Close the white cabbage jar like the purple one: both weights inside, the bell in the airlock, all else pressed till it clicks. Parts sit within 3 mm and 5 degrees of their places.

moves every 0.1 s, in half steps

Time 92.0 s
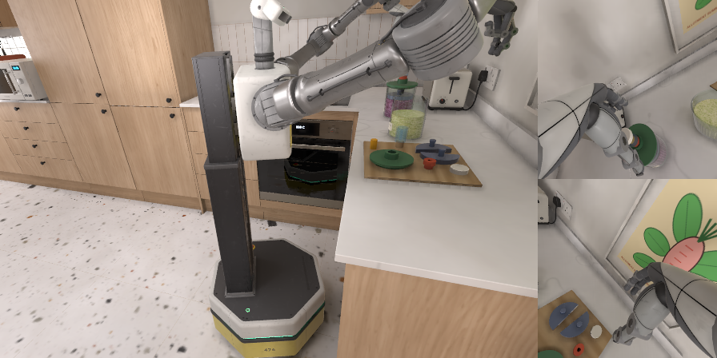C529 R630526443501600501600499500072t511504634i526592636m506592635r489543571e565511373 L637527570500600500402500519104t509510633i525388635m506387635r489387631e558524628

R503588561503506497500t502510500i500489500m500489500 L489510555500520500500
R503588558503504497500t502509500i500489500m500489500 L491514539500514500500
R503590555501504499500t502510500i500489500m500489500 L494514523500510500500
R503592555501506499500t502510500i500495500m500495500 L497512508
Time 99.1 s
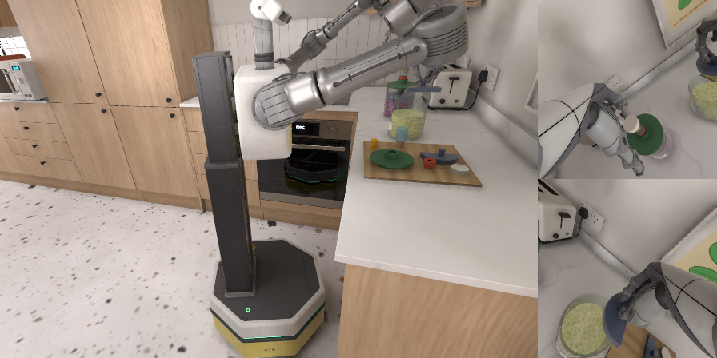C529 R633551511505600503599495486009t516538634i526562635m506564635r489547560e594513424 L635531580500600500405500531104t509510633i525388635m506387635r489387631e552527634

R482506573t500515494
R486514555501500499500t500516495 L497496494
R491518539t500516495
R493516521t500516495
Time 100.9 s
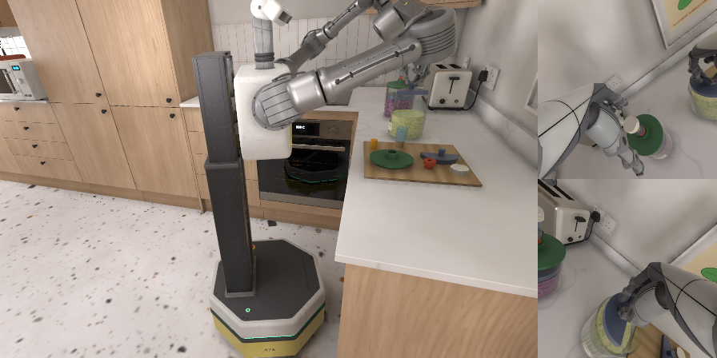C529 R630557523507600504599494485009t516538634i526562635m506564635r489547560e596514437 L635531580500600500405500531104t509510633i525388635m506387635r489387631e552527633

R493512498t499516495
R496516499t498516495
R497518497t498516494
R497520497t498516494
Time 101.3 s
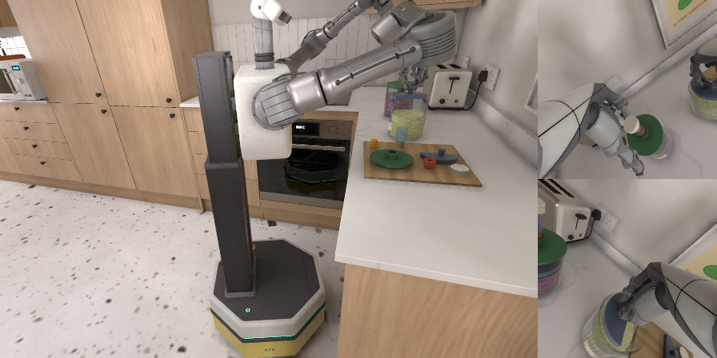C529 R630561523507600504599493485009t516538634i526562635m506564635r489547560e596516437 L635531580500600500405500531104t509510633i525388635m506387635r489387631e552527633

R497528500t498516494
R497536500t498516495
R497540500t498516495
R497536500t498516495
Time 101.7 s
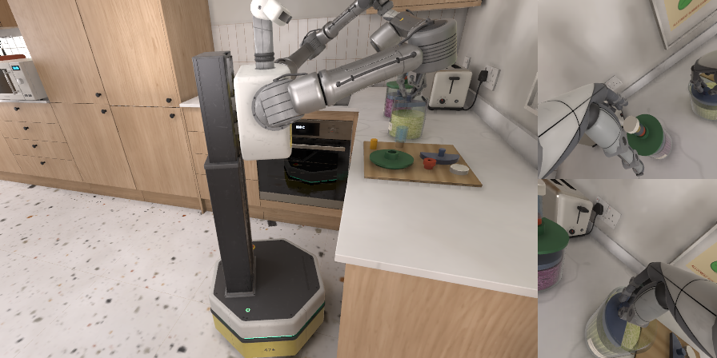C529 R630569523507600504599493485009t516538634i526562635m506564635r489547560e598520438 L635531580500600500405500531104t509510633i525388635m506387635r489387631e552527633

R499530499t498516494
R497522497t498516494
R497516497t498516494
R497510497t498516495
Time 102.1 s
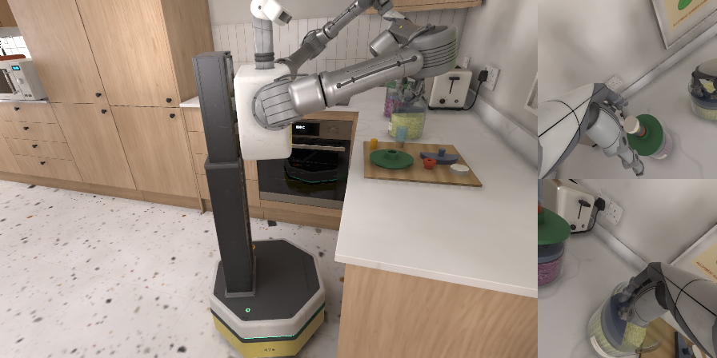C529 R630574523508600504599493485009t516538634i526562635m506564635r489547560e598523438 L635531580500600500405500531104t509510633i525388635m506387635r489387631e552527633

Rt498516495
Rt497516495
Rt497516494
Rt497516494
R499502499t498512496i499495498m500495498
R499500499t499504499i500498499m500498499
R499496499t500499500i500501500m500501500
hold
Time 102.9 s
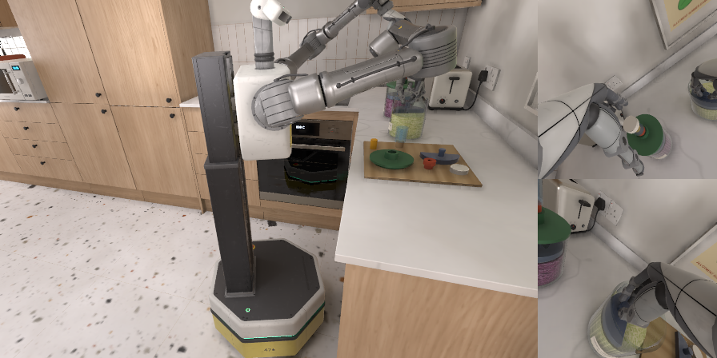C529 R630574523508600504599493485011t516537634i526563635m506565635r489547560e598523438 L635531580500600500405500531104t509510633i525388635m506387635r489387631e552527633

R500496497t500499500i500501500m500501500
R499490496i500501500m500501500
R499478496t500498500i500503500m500503500
R497460497t499495500i500506500m500505500r500499503
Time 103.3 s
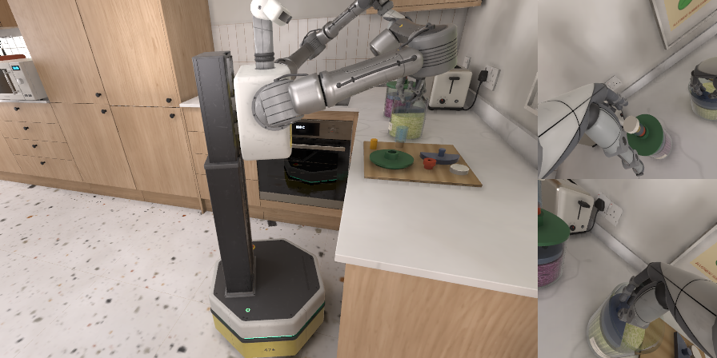C529 R631572523507600504599493485014t516535634i526565635m506567635r489547560e598522437 L635531580500600500405500531104t509510633i525388635m506387635r489387631e552527633

R497446494m500504500r500499506
R498446466499500501500r500499506
R497452433496500501500t500499500r500499506
R497468405496500501500m501500500r500498505
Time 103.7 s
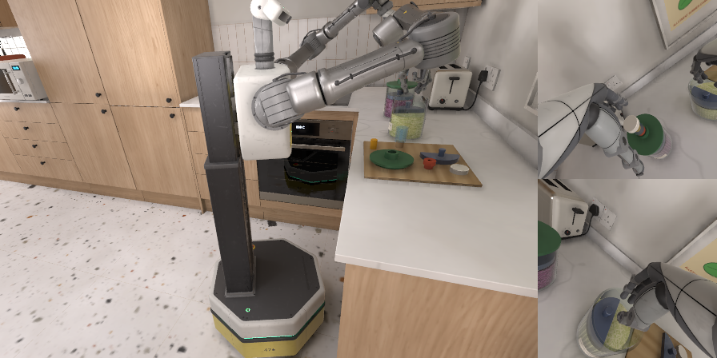C529 R630562517507600503599493485023t515531634i526570635m506571635r489545567e596516432 L635531580500600500405500531104t509510633i525388635m506387635r489387631e552527633

R498486391494500503500r500498504
R499500387493500504500e486512405
R499508387491500503500
R498518388491500503500
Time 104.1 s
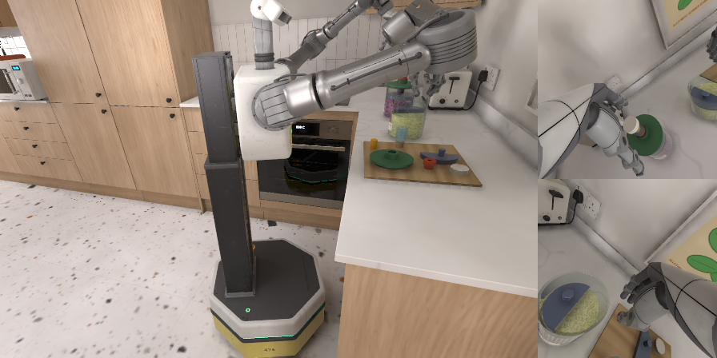C529 R630561494506600499599494486024t515531634i526570635m507571635r489543571e592517411 L635531579500600500405500531104t509510633i525388635m506387635r489387631e552527633

R496522390493500504500
R498530391493500504500
R499536392494500503500
R499544398494500503500
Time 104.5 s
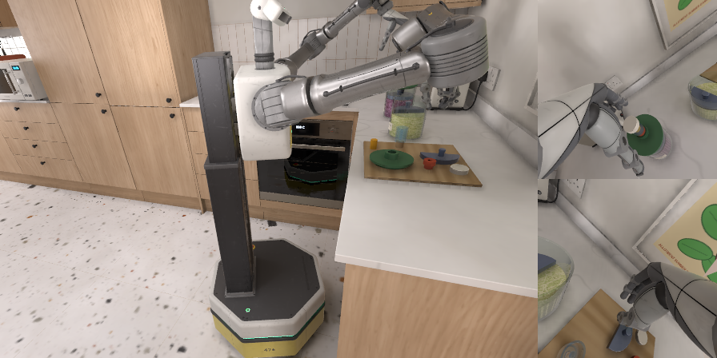C529 R630567471504600494599496486024t515531634i526570635m507571635r489543571e585520392 L635531580500600500405500531104t509510633i525388635m506387635r489387631e552527633

R499552407493500501500
R497556425493500501500
R498554443494500503500
R498550463
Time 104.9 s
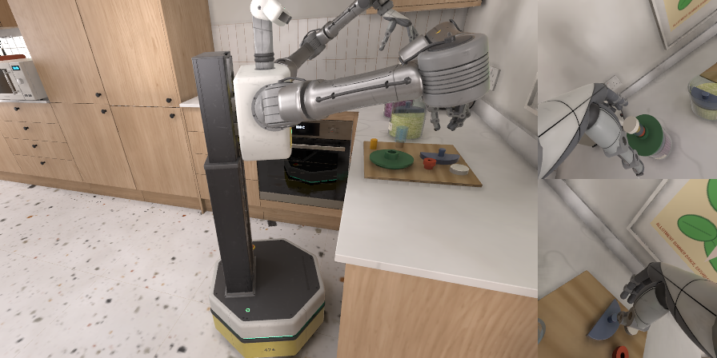C529 R630579455502599490599496487024t515531634i526570635m507571635r489543571e578526379 L635531579500600500405500531104t509510633i525388635m506387635r489387631e552527633

R498544477497500500500
R497530489497500500500
R499518496
hold
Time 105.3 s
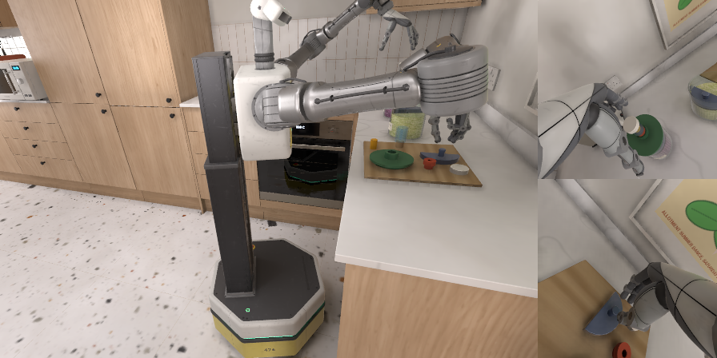C529 R630586452502599488599497487024t515531634i526570635m507571635r489543571e578529377 L635531579500600500405500531104t509510633i525388635m506387635r489387631e552527633

hold
hold
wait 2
R499506499t500498500i500503500m500503500
R500516500
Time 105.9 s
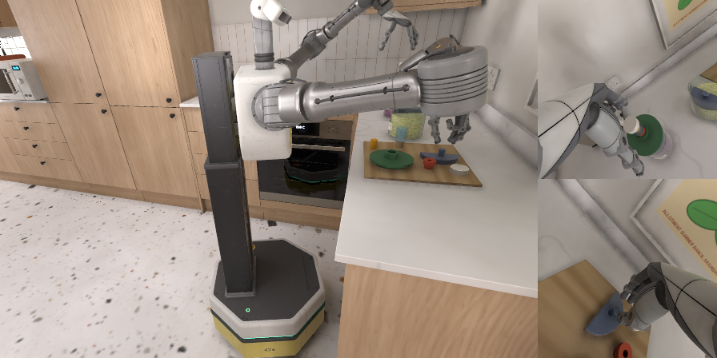C529 R630586452502599488599497487024t515530634i526570635m507571635r489543571e578530377 L635531579500600500405500531104t509510633i525388635m506387635r489387631e552527633

R499526501500498500500t500498500
R497532500
R497528497500500500500
R497518497
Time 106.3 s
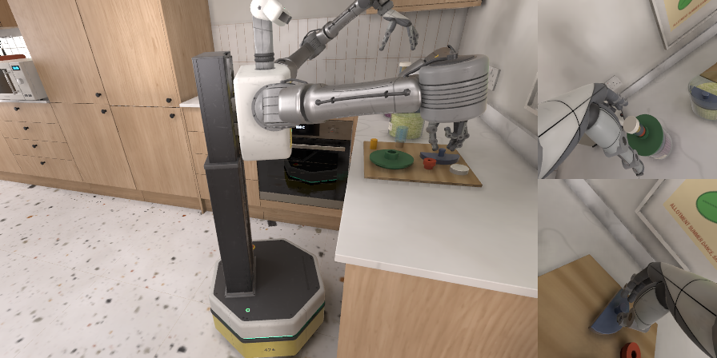C529 R630593452502599488599497488029t515529634i526573635m507573635r489543571e579533377 L635531579500600500405500531104t509510633i525388635m506387635r489387631e552527633

hold
hold
hold
R499500499t501504500i499497500m500497500
Rt501508500i499494500m500493500
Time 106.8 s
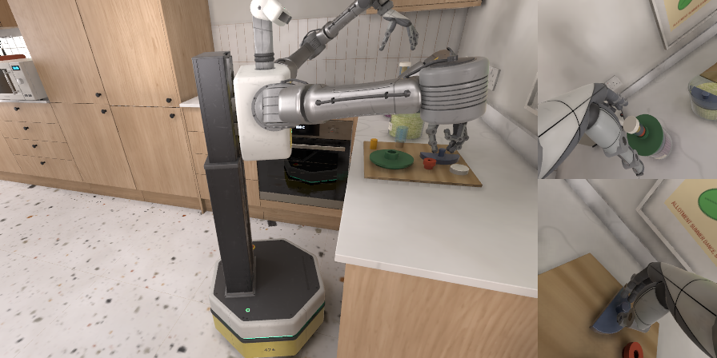C529 R630594452502599488599497487028t515529634i526572635m507573635r489543571e579533377 L635531579500600500405500531104t509510633i525388635m506387635r489387631e552527633

Rt502511500i500491500m500490500
Rt501505500m500493500
Rt500498500i500495500m500495500
Rt500502499i499500500m500499499
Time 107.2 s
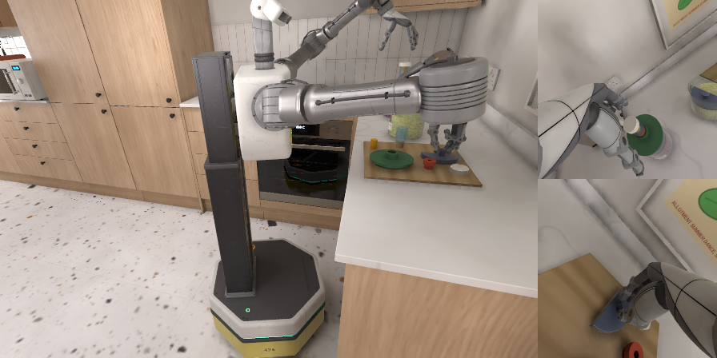C529 R630594452502599488599497487014t516534635i526564636m507564636r489543571e579533377 L635531579500600500405500531104t509510633i525388635m506387635r489387631e552527633

R497500500t501510497i499498499m499497498r500500499
R497498500t502518495i499496498m499495497r500500497
R499490499t502519494i499492497m499493497
R500480500t501516495m500492497r500500497
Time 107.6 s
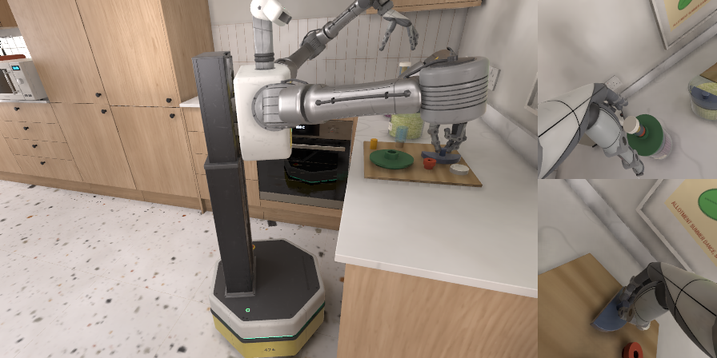C529 R630593452502599488599497487010t517539634i526565635m506565635r489543568e579533377 L635531579500600500405500531104t509510633i525388635m506387635r489387631e552527633

R497460503500498500500t501515495i498491497r500500497
R497442508t500510497i499494498m500495498r500500497
R497422523500496500500t500511497i499493498m500494498r500500497
R498410538500494500500t501513496r500501497
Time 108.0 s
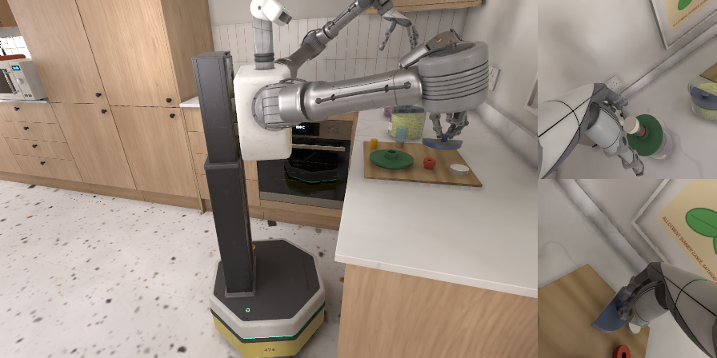C529 R630580455502599488599497490011t516538634i526564635m507564635r490543564e579528379 L635531579500600500405500531104t509510633i525388635m506387635r489387631e552527633

R496408557500494500500t501515495i498492497m500493497r500501497
R497414572500494500500t501516494
R496422585500494500500t501516494m499492496r500501498
R494432592500494500500t501516495
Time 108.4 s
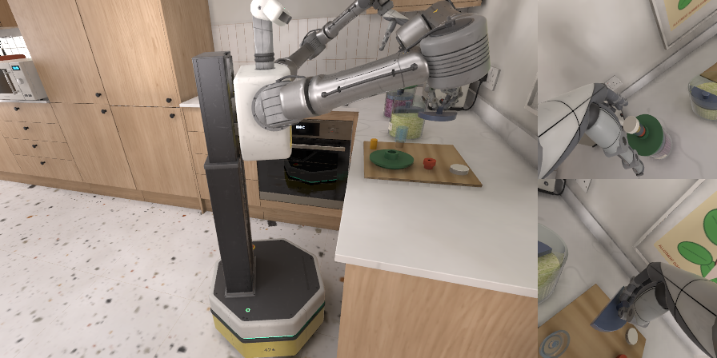C529 R630563471502599488600497494010t517538634i525564635m507564635r489545562e584519391 L635531580500600500405500531104t509510633i525388635m506387635r489387631e552527633

R495444599500492500500t501515495r500501499
R497452603501492499500t501515495m500493497r499502499
R495462605501494499500t501516494
R495472602501494499500t501516494
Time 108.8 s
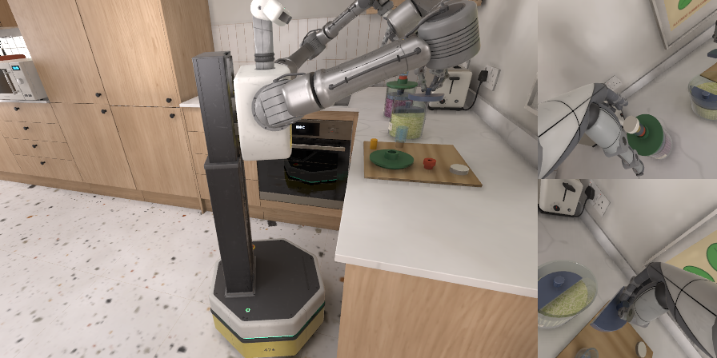C529 R630554493502599488600498499010t516538634i525564635m507564635r489547560e591513410 L635531580500600500405500531104t509510633i525388635m506387635r489387631e552527633

R496484593501494499500t500516494
R494494581501494499500t500515495
R496504562t500515495
R496510545501498499500t500515495
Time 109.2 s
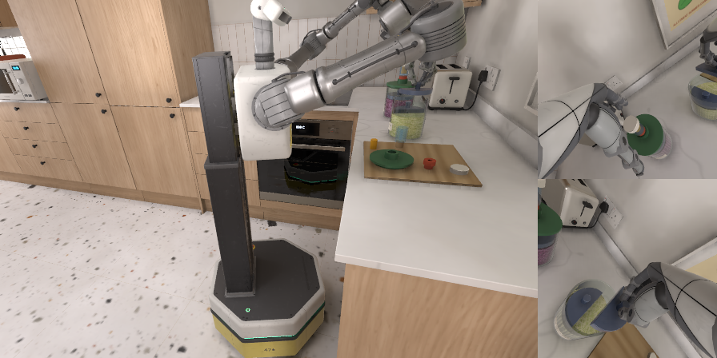C529 R629554509503599488600497502010t516538634i525564635m507564635r488547560e594511426 L635531580500600500405500531104t509510633i525388635m506387635r489387631e552527633

R498512527501498499500t500515495
R498510513t500515495
R497504503t500515495
R496500499t500515495
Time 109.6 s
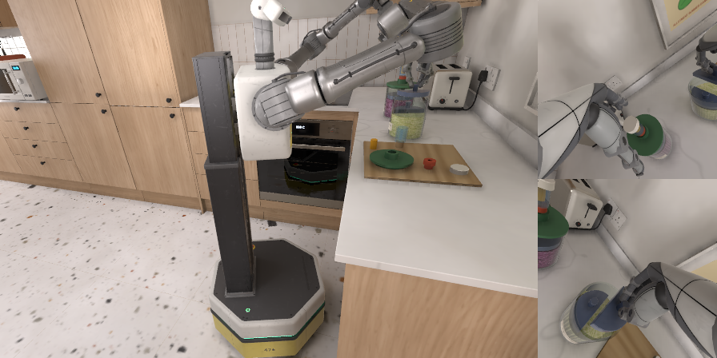C529 R629556512503599489600497503010t516538634i525564635m507564635r488547560e594512430 L635531580500600500405500531104t509510633i525388635m506387635r489387631e552527633

Rt500515495
Rt500515495
Rt500515495
Rt500515495
Rt500515495
Rt499515495
Rt499515495
Rt499515495
Rt499515495
R497498497500498500500t499515495
R494500497499496499500t499515495
R494500497500494497500t499515495
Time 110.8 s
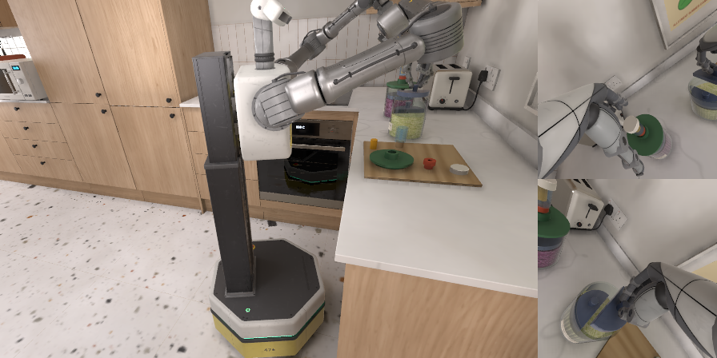C529 R629557512504599489600497504010t516538634i525564635m507564635r488547560e594513430 L635531580500600500405500531104t509510633i525388635m506387635r489387631e552527633

R493500496500494497500t499515495
R493504496t499515495
R494508497499496499500t499515495
R497512497500496500500t499515495
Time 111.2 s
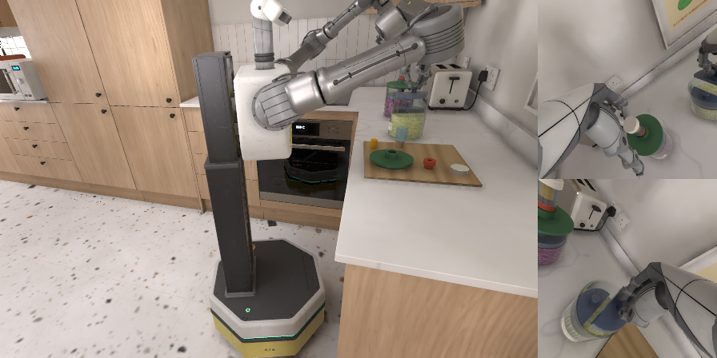C529 R628558512505599488600495508010t516538634i525564635m507564635r488547560e595513429 L635531580500600500405500531104t509510633i525388635m506387635r489387631e552527633

R497514497t499515495
R497516497t499515495
R497520497t499515495
R497528497t498515495
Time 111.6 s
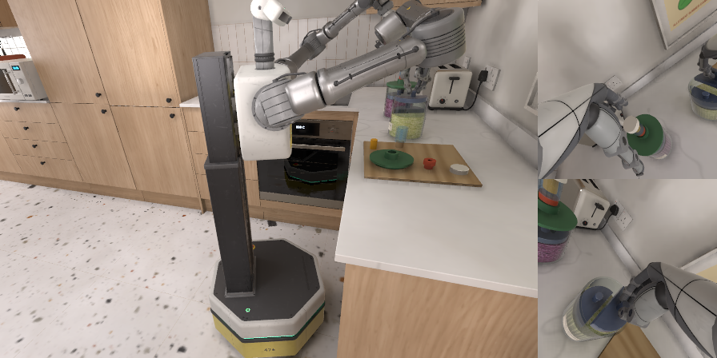C529 R628562512505599489600496509010t516538634i525564635m507564635r488547560e595515428 L635531580500600500405500531104t509510633i525388635m506387635r489387631e552527633

R497536494t498515495
R497538494t498515495
R499534496t498515495
R497528497t498515495
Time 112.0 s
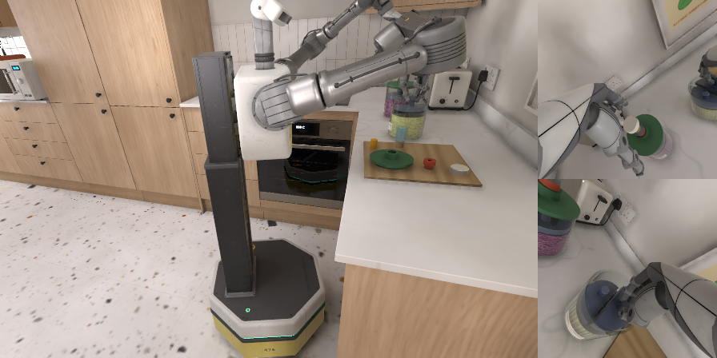C529 R628570511505599489600496509010t516538634i525564635m507564635r488547560e597519427 L635531580500600500405500531104t509510633i525388635m506387635r489387631e552527633

R496520499t498515495
R496514499t498515495
R497510497t498515495
Rt498515495
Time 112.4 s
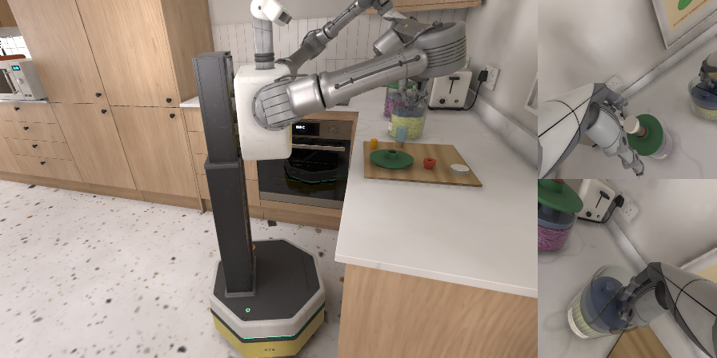C529 R628574511505599489600496509010t516538634i525564635m507564635r488547560e597521427 L635531580500600500405500531104t509510633i525388635m506387635r489387631e552527633

Rt498515495
R499500499t498515495
Rt498515495
Rt498511496i499494498m500495497
Rt499504499i500498499m500498499
R497496497t500499500i500501500m500501500
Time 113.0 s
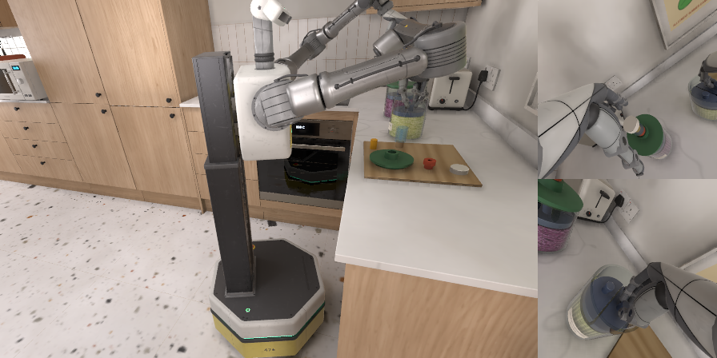C529 R628574511505599489600496509012t516537634i525564635m507565635r488547560e597521427 L635531580500600500405500531104t509510633i525388635m506387635r489387631e552527633

R499496499
R500496497t500499500i500501500m500501500
R500490497i500501500m500501500
R499480499t500498500i500503500m500503500
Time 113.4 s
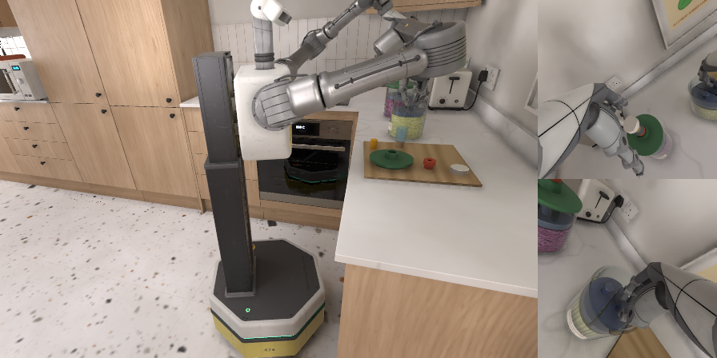C529 R629573511505599489600496509015t516535634i525566635m507566635r488547560e597521427 L635531580500600500405500531104t509510633i525388635m506387635r489387631e552527633

R499464499t499496500i500504500m500504500
R496452493501498499500i500502500r500499502
R492448469501492499500i500501500r500498505
R486454439503486500500i500501500r500499506
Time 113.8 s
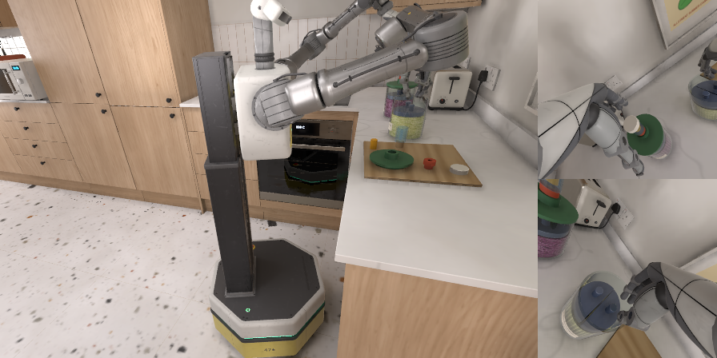C529 R628564508506599489599495513022t515532634i525569635m507570635r489545564e595517424 L635531580500600500405500531104t509510633i525388635m506387635r489387631e552527633

R476474415503480503500r500499506
R466494402504476504500r501499505
R458512399504476504500r501498504
R452522402504476504500r500499503
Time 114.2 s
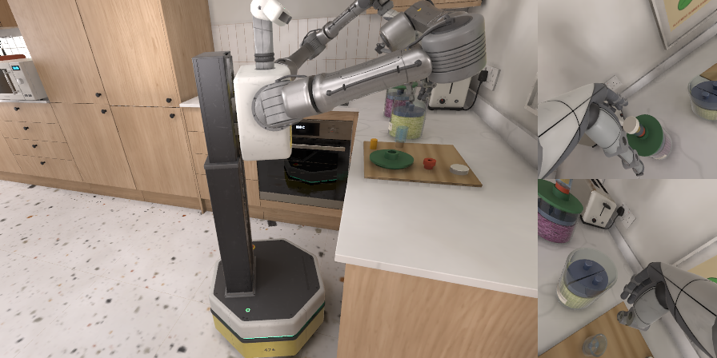C529 R621564488506600493596496529022t515532634i525570635m507570635r489544570e589519400 L635531579500600500405500531104t509510633i525388635m506387635r489387631e552527633

R448530406504476504500r500499502
R444534410503476506500r500500501
R441538413503476506500
R439542417503474506500
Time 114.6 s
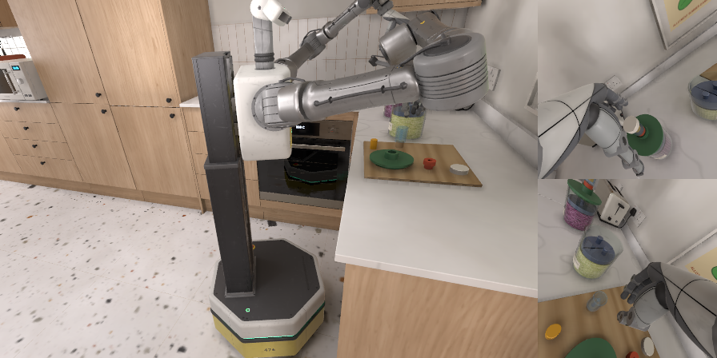C529 R609571470505600497589497545022t515531634i525570635m507570635r489543571e576526376 L635531580500600500405500531104t509510633i525388635m506387635r489387631e552527633

R438544424503476506500
R438546432503478506500
R443546447503480506500
R451542458503482506500
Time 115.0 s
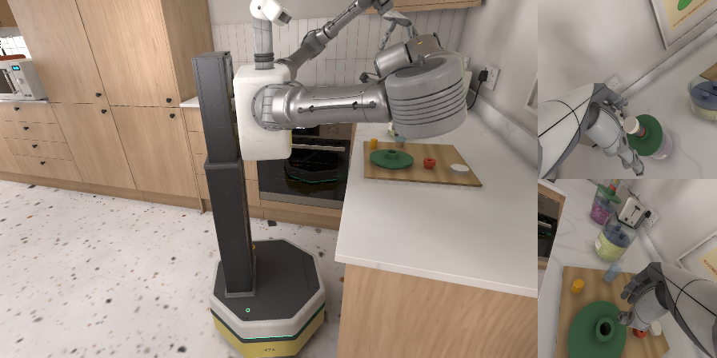C529 R597580457502600499581499558022t515531634i525570635m507570635r489543571e558531359 L635531579500600500405500531104t509510633i525388635m506387635r489387631e552527633

R464538471501486504500
R473534481500490503500
R485526490500492503500
R492518494
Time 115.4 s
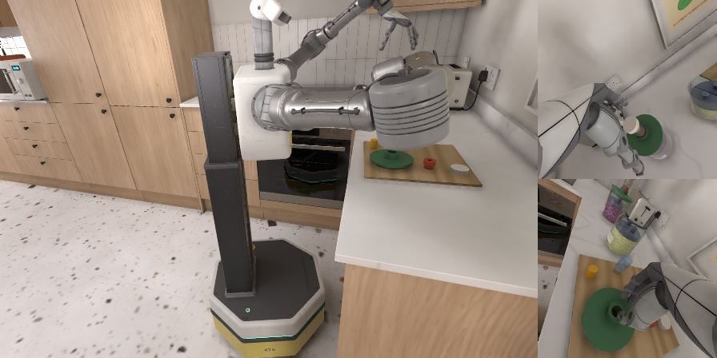C529 R592587454500600500577500564022t515531634i525570635m507570635r489543571e550534354 L635531579500600500405500531104t509510633i525388635m506387635r489387631e552527633

hold
hold
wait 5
R499500501
hold
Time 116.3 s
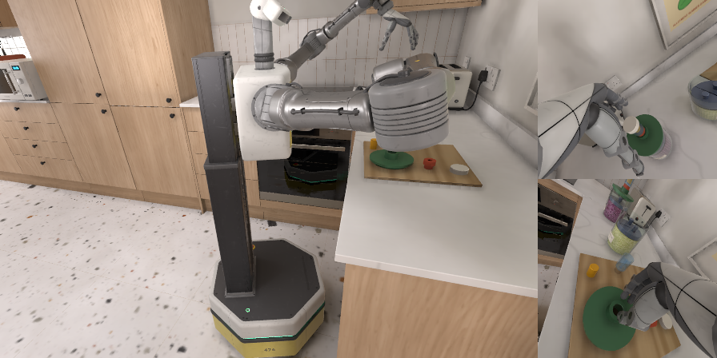C529 R592588454500600500577500564022t515531634i525570635m507570635r489543571e550534354 L635531579500600500405500531104t509510633i525388635m506387635r489387631e552527633

hold
hold
Rt499496500i500504500m500504500
R497500500t499492500i500507500m500508500
R497502500t498490500i500510501m500510501
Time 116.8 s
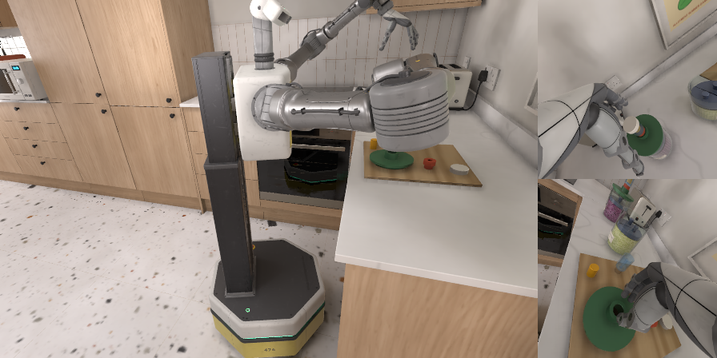C529 R592588454500600500577500564033t515526634i525575635m507575635r489543571e550534354 L635531579500600500405500531104t509510633i525388635m506387635r489387631e552527633

R499504501t498489500i500511501m500511501
R499508501t498490500i500510500m500510500
R497512503
R496522501
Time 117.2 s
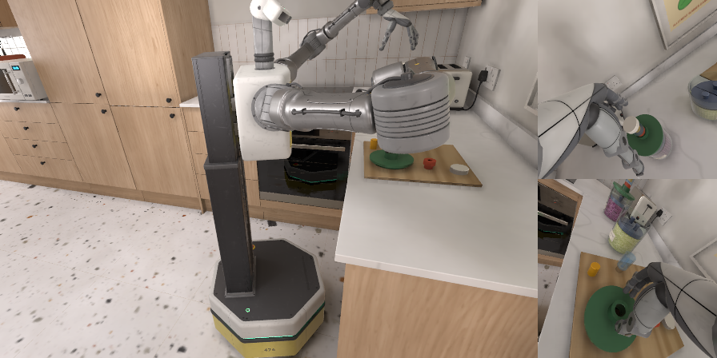C529 R592590454500600500577500564055t513515634i525586635m507586635r489543571e551535354 L635531579500600500405500531104t509510633i525388635m506387635r489387631e552527633

R497530500
R497526500
R497516500
R497506500
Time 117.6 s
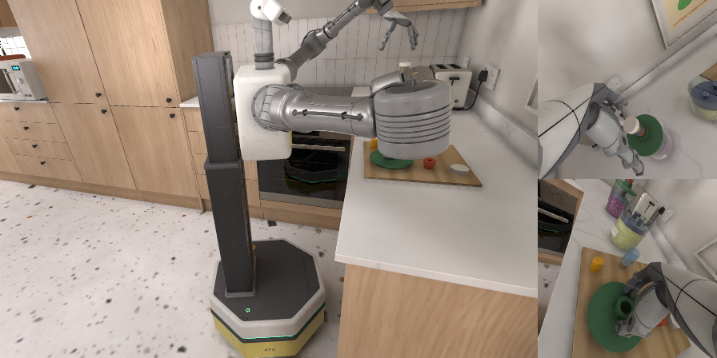C529 R592595454500600500577500564056t513515634i525586635m507587635r489543571e552538354 L635531579500600500405500531104t509510633i525388635m506387635r489387631e552527633

hold
hold
Rt501504500i500498500m500498500
R500500500t501508500i500495500m500495500
Rt502511500i500492500m500492500
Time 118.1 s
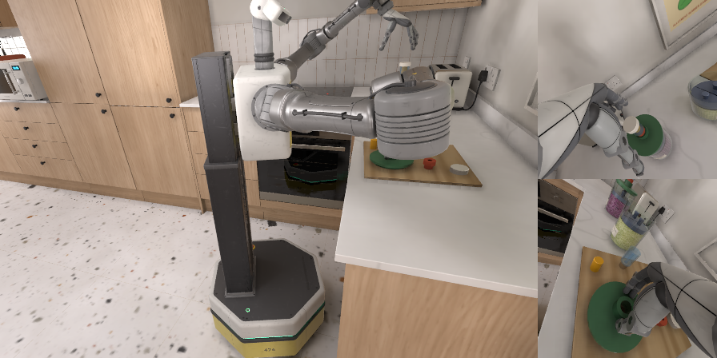C529 R592596454500600500577500564048t513520634i525583635m507584635r489543571e552538354 L635531579500600500405500531104t509510633i525388635m506387635r489387631e552527633

R497500500t502511500i500490500m500490500
Rt500498500i500489500m500489500
Ri500489500
Rt501515496i499496499m499495498r500500499
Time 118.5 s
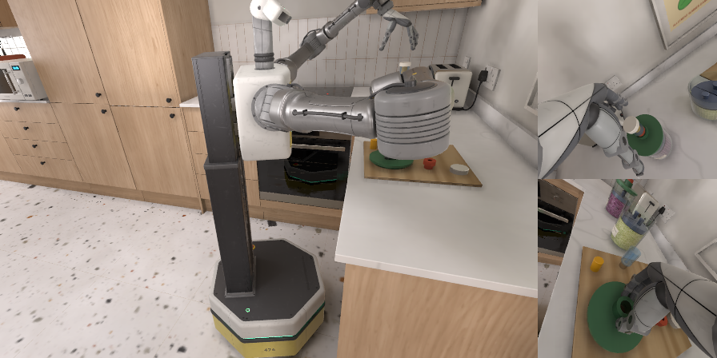C529 R592596455500600500577500564037t513519635i526572636m507573636r489543571e552538354 L635531579500600500405500531104t509510633i525388635m506387635r489387631e552527633

Rt504535490i499495498m499493496r500500497
R499492499t506546483i498490496m499489494
R497480500t504539485i498484495m500484493r500500497
R499464501t504536486i498479494m500479492r500500497
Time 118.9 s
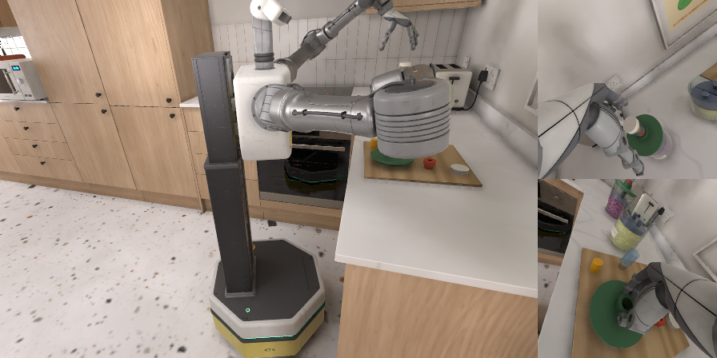C529 R592593454500600500577500564033t515529633i526578636m507579635r489544568e552537354 L635531579500600500405500531104t509510633i525388635m506387635r489387631e552527633

R501448504t503532489i498480495m500479493r500500497
R505430511501502499500t502526492i498484496m499483495r500500497
R511418523501504499500t503531489i497483495m499482494r500501497e525470520
R518410536500504500500t504536486i497482495m499481493r500501497e545466535
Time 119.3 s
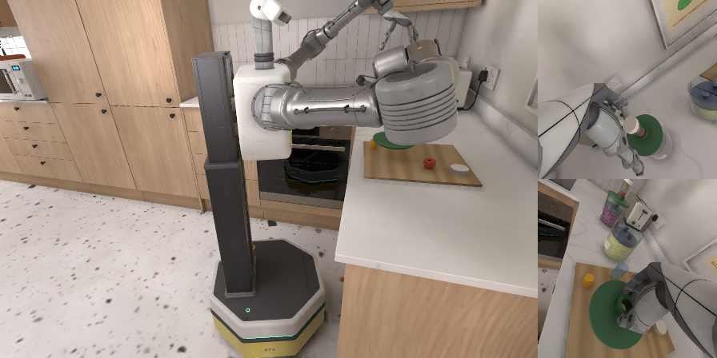C529 R594578458501600500578499563034t515527634i526576635m507577635r489544564e553532356 L635531579500600500405500531104t509510633i525388635m506387635r489387631e552527633

R526410547500504500500t504538485i498481494m499480492r500501497e560468548
R534418559500504500500t504538485e572474561
R538426569500504500500t504538485r500501498e578472572
R543440576500504500500t504538485e578474581
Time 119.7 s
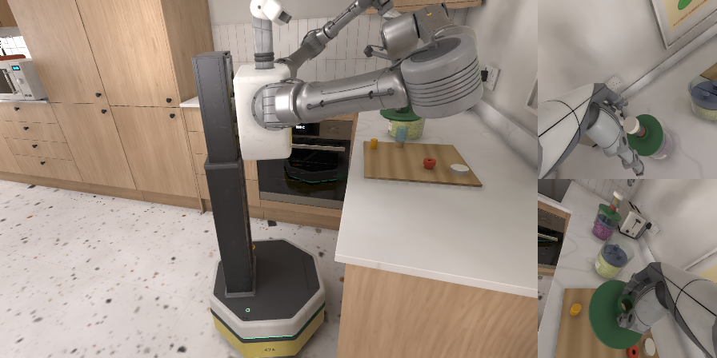C529 R602562470500600500580500561033t515527634i527576635m507577635r489545561e567526368 L636531579500600500405500531104t509510633i525388635m506387635r489387631e552527633

R545450581500504500500t504538485r500502499e573476585
R548462587501504499500t504538485
R549470589500506497500t504538485
R551480590t504538485
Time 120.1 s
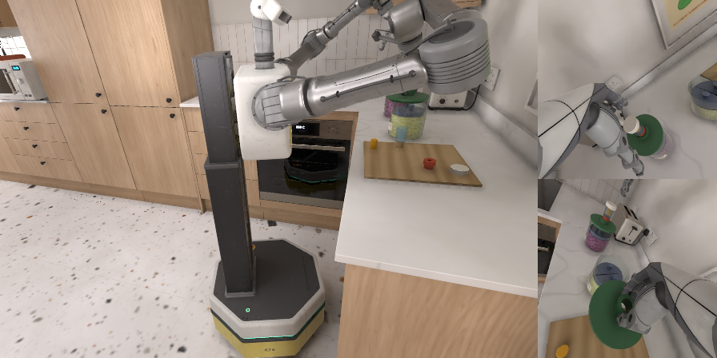C529 R613555489499600499582501558033t515527634i527575635m507577635r489547560e582521387 L635531579500600500405500531104t509510633i525388635m506387635r489387631e552527633

R551488590501504499500t504538485
R551496587501504499500t504538485
R549502583501504496500t504538485
R543508573501504496500t504538485
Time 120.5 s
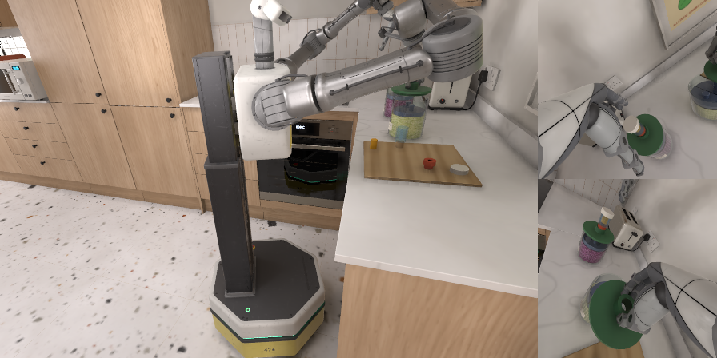C529 R624554507499600499583501556033t515527634i527575635m507577635r489547560e592519406 L636531580500600500405500531104t509510633i525388635m506387635r489387631e552527633

R536512560503504497500t504538485
R527516546t504538485
R521516533501502499500t504538485
R512514519t504538485
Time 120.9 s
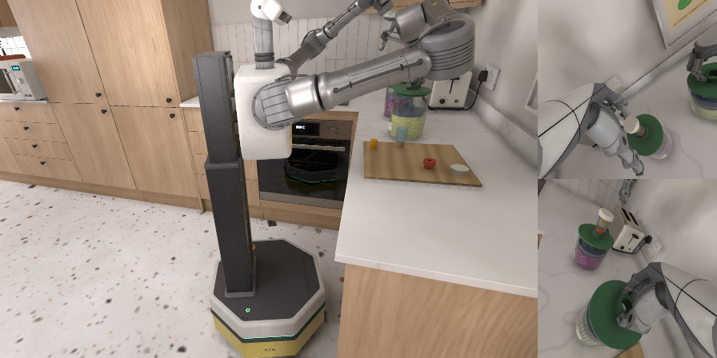C529 R629558517499600500584501554033t515527634i527575635m507577635r489547560e595520417 L635531580500600500405500531104t509510633i525388635m506387635r489387631e552527633

R506510509t504538485
R500506500t504538485
Rt504538485i497481494
R499498496501500499500t504538485
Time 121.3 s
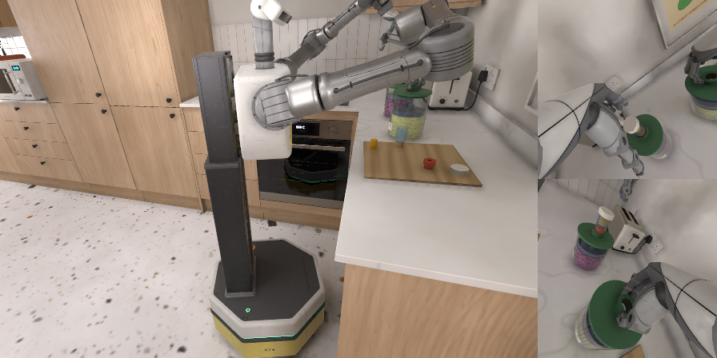C529 R630559518500600500584500554033t515527634i526575635m507577635r489547560e596521419 L635531580500600500405500531104t509510633i525388635m506387635r489387631e552527633

Rt504538485
Rt504538485
Rt504538485
Rt504538485
Rt504538485
Rt504538485
Rt504538485
Rt504538485
Rt504538485
Rt504538485i497481494
Rt504538485
R496496496t504538485
Rt504538485
